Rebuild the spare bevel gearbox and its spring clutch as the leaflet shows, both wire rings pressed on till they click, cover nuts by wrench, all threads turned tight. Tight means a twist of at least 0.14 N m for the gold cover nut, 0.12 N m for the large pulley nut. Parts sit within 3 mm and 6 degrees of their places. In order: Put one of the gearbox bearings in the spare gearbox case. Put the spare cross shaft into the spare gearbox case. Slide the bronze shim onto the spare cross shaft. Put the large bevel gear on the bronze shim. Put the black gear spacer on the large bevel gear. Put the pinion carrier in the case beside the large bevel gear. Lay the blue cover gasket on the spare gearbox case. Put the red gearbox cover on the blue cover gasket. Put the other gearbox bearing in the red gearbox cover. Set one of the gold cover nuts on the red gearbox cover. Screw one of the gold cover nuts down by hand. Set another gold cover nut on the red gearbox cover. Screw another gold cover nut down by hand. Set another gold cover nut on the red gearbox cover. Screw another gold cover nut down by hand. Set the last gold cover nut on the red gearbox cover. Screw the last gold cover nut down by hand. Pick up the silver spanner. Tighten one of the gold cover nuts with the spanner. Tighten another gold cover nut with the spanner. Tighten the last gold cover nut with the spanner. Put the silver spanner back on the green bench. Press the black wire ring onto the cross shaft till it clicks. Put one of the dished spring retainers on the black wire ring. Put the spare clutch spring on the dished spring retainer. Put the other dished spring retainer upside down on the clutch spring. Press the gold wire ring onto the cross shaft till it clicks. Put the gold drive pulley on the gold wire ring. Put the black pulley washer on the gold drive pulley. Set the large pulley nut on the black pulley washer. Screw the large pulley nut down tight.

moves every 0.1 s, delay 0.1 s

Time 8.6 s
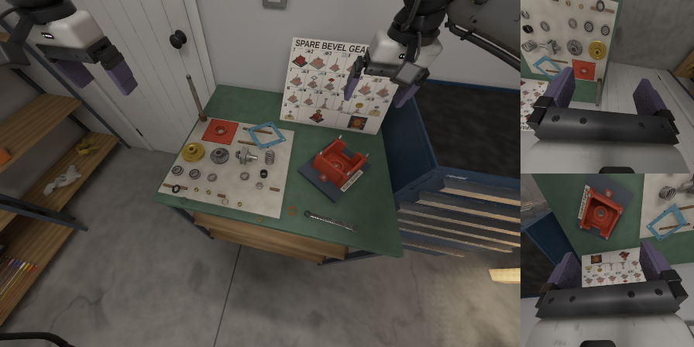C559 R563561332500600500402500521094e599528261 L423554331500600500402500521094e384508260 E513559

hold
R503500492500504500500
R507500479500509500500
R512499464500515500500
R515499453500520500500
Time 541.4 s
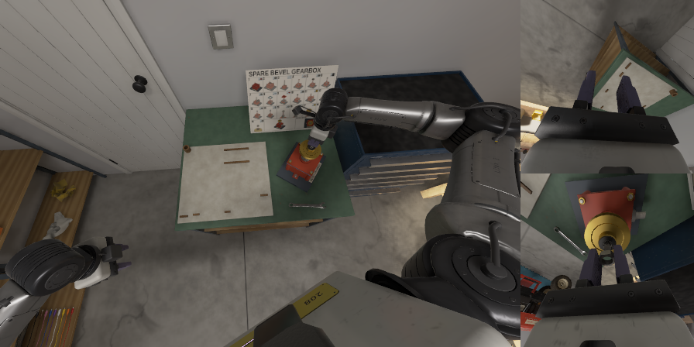C568 R554644343500600500543500590023e628583310 L406636242500600500456500590036e376591166 E472568

hold
hold
hold
R499508500
R499515500
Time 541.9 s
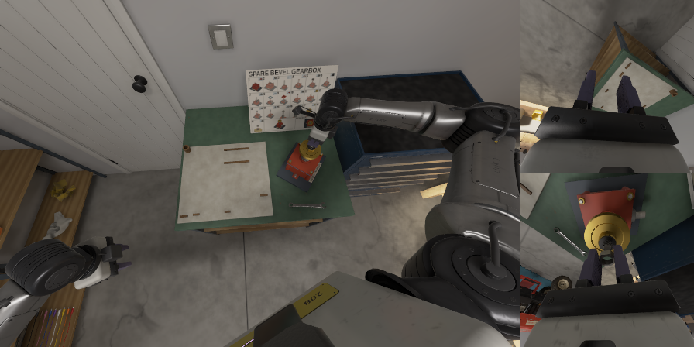C568 R554645343500600500543500590023e627583311 L406636242500600500456500590036e376591166 E472568

R500516499
R500511500
R500506500
hold
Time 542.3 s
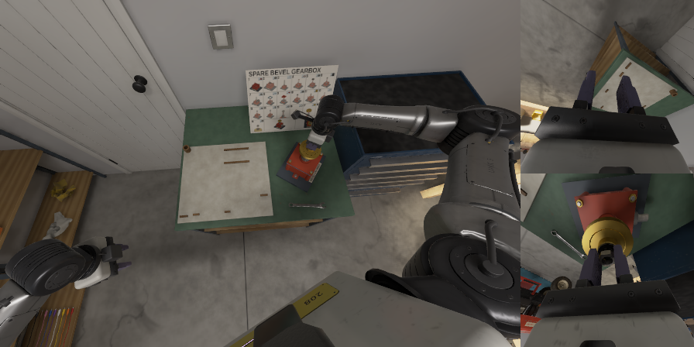C568 R554650343500600500543500590023e626585311 L406636242500600500456500590036e376591166 E472568

hold
R500500500
hold
R500502500
R500504500500503500500
R500503500500521500500
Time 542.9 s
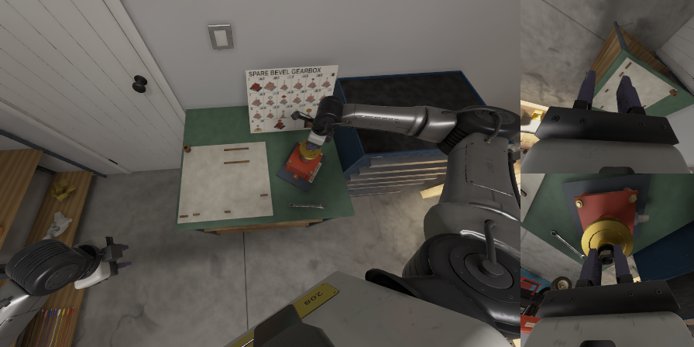C568 R554651343500600500543500590023e626585311 L406636242500600500456500590036e376591166 E472568

R500502500500542500500
R500502500500553500500
R500502500500555500500
R499502499500554500500
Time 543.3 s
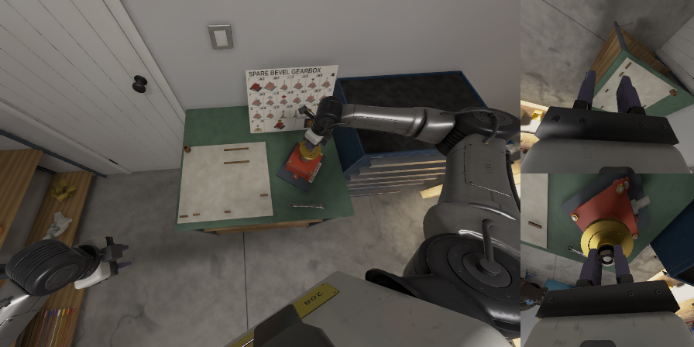C568 R554651343500600500586500552023e626586310 L406636242500600500456500590036e376591166 E472568

R499502499500555500500
R500502499500555500500e500500500
R500502499500552501510
R500502499500533501500
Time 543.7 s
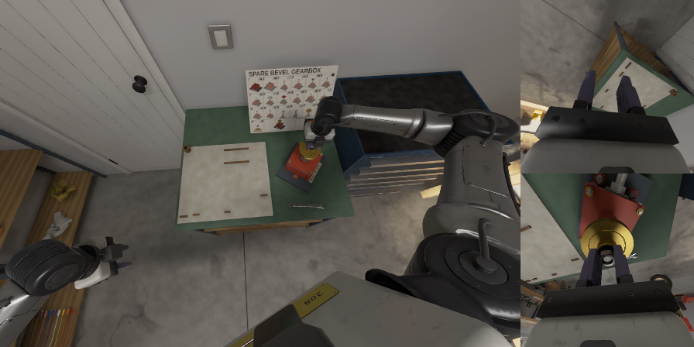C568 R554651343501600500597499477023e626587310 L406636242500600500456500590036e376591166 E472568

R499502499500513501500
hold
hold
hold
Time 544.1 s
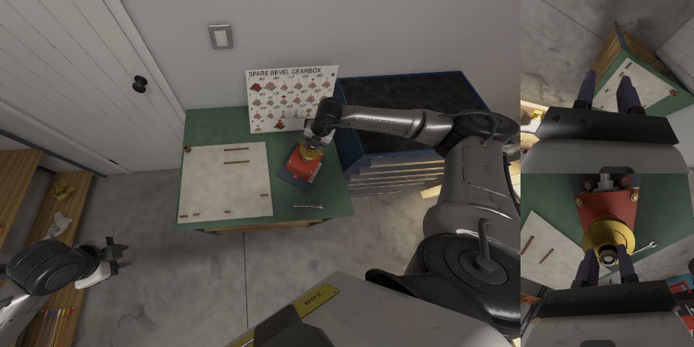C568 R554652343500600500591500458033e627587310 L406636242500600500456500590036e376591166 E472568

hold
R501500500
R501500500500497500500
R501500500500479500500
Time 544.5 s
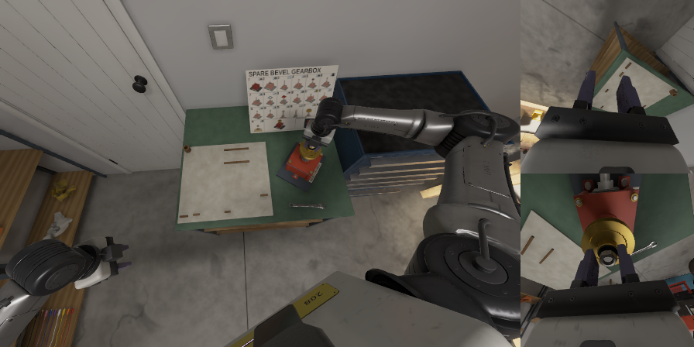C568 R554652343500600500591500459033e627587310 L406636242500600500456500590036e376591166 E472568

R500500500500460500500
R500500500500450500500
R500500500500448500500
R500500500500447500500
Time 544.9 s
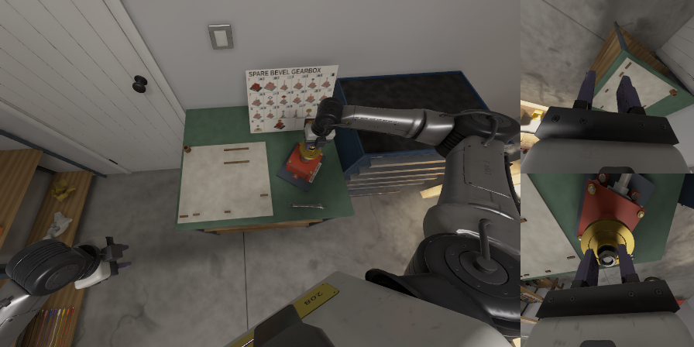C568 R554652343500600500597500523033e627587310 L406636242500600500456500590036e376591166 E472568

R500500500500447500500
R500500500500447500500e499495502
R500500500500447500500
R500500500500447500500
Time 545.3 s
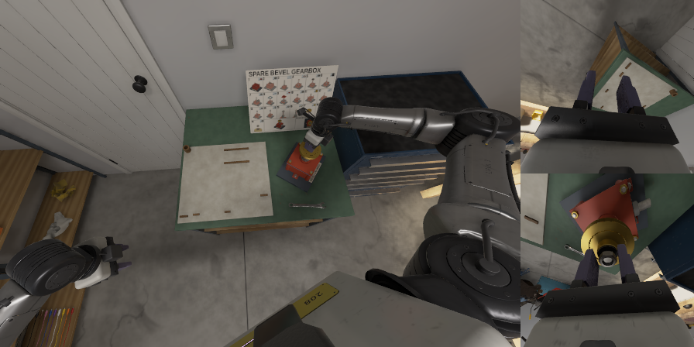C568 R554652343500600500554500584033e626585311 L406636242500600500456500590036e376591166 E472568

R500501500500448500500
R500500500500447500500
R500500500500447500500
R500500500500447500500
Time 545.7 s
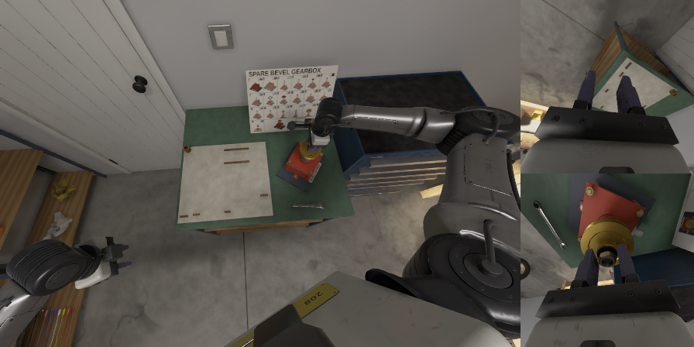C568 R554652343500600500481500598033e626585311 L406636242500600500456500590036e376591166 E472568

R500500500500448500500
R500500500500448500500e499495502
R500500500500447500500
R500499500500447500500
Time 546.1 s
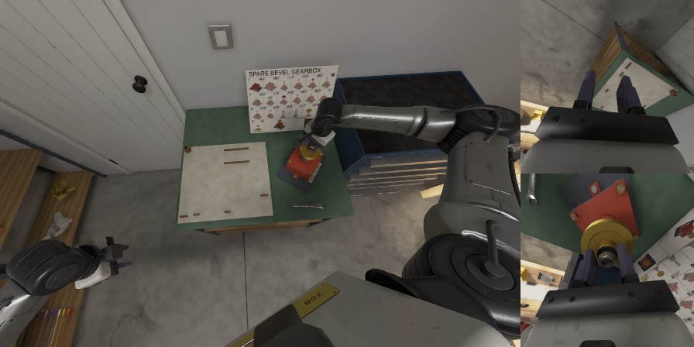C568 R554652343500600500419500558033e626584311 L406636242500600500456500590036e376591166 E472568

R500500500500448500500
R500500500500448500500
R500500500500447500500
R500500500500447500500
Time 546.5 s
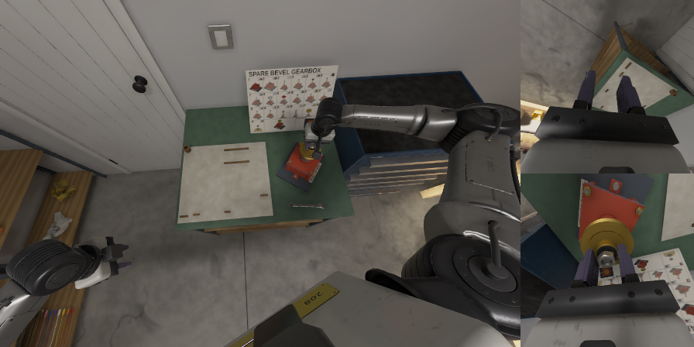C568 R554652343500600500401500486033e626583311 L406636242500600500456500590036e376591166 E472568

R500500500500451500500
R500500500500468500500
hold
hold
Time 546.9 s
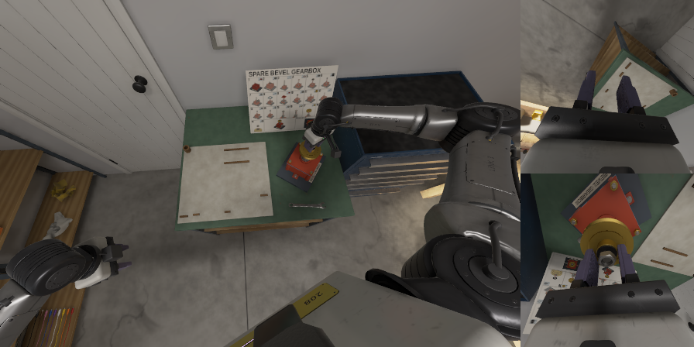C568 R554652343500600500418500443033e626583311 L406636242500600500456500590036e376591166 E472568

R500500500500500500483
hold
hold
hold
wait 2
